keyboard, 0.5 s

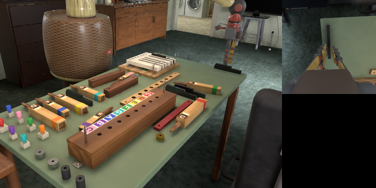R 483 409 1271, 0 100 -1, -59 0 -80, 21. Base. Camera 468, 1 44 90, 100 -3 0

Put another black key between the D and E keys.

> f14 x2
